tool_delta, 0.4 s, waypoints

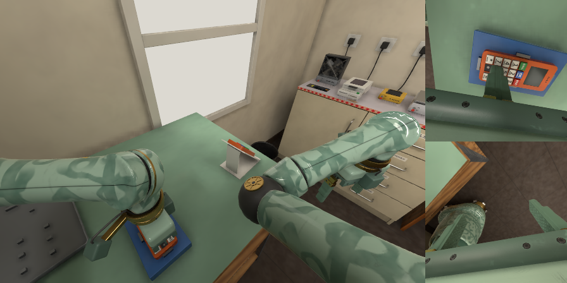R 354 414 280, 0 100 0, 97 0 23, 110. L -118 408 162, 0 100 0, -66 0 75, 0. Base. Camera 461, 0 63 77, 100 0 0

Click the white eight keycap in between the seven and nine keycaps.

R500500500 L509507492500500501500 B500500500
